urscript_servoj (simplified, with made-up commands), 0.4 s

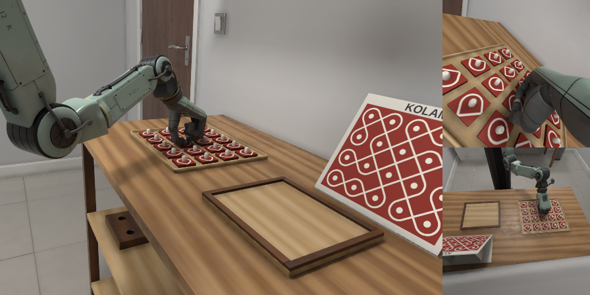R joints -20 14 98 -12 -76 19, 639 178 11, 0 0 -100, 100 0 0, 0, tips 22 42 128, 25 69 130, 8 53 79, -14 49 71. Torso joints 583. Base. Camera 13 -619 340, 66 68 -31, 73 -68 7
servoj([-0.3498, 0.2367, 1.7074, -0.2155, -1.3337, 0.3361])
rq_move(255)
set_thumb([0.022, 0.042, 0.128])
set_index([0.025, 0.069, 0.130])
set_middle([0.008, 0.053, 0.079])
set_ring([-0.014, 0.049, 0.071])
set_torso([0.583])
set_base([0.000, 0.000, 0.0000])

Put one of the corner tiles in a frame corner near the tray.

servoj([-0.3332, 0.2471, 1.7685, -0.2024, -1.4008, 0.3059])
set_thumb([0.023, 0.047, 0.126])
set_index([0.026, 0.064, 0.128])
set_middle([0.008, 0.054, 0.076])
set_ring([-0.014, 0.050, 0.068])
